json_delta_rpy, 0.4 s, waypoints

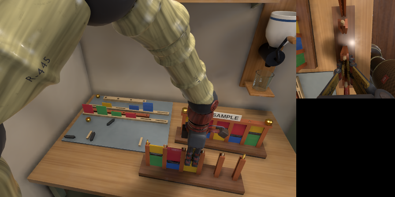R 536 -61 911, 0 0 -100, -87 -49 0, 4. Base. Camera 119 -228 1490, 61 55 -57, 66 -75 -2

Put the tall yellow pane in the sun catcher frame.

{"arm": {"position": {"x": -0.2, "y": -0.8, "z": -1.3}, "rotation": {"roll": 0.3, "pitch": -0.1, "yaw": -0.2}, "grip": 0.11}, "base": {"forward": 0.6, "left": 0.1, "turn_left": 0.0}}
